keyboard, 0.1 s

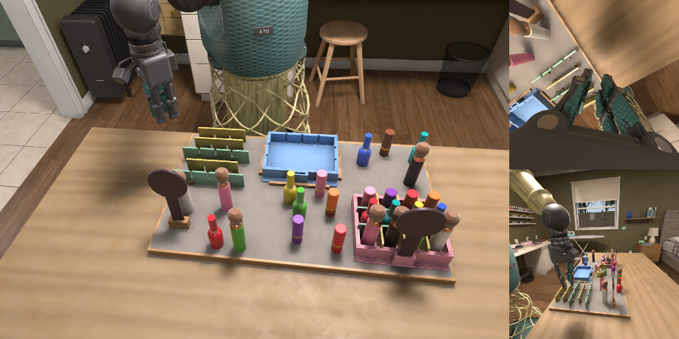R -229 492 664, 0 100 0, -54 0 84, 18. Camera 679, -3 72 69, 100 5 0

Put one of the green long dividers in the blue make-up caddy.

> d18 f13 e7
